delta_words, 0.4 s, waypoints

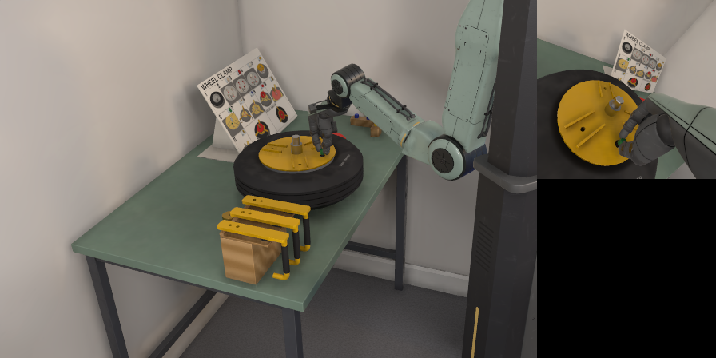R 94 749 1562, 0 100 0, -37 0 93, 0, tips 16 44 149, 26 68 150, 8 54 83, -13 50 75. Base. Camera 1647, -4 47 88, 100 8 0

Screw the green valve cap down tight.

R right 0t509505498i496497499m500500499r500500500 B500500500
